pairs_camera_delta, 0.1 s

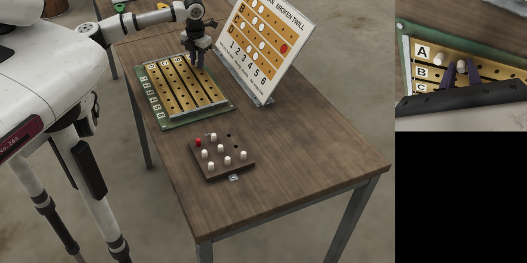R -1 -262 1399, 5 70 71, 78 42 -47, 24. Base. Camera 1722, -5 -70 -71

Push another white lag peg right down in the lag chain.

position x=+0 y=-2 z=-2 rotation rx=+0.0 ry=+0.0 rz=+0.1 grip=+7 | base forward=+0 left=+0 turn_left=+0.0
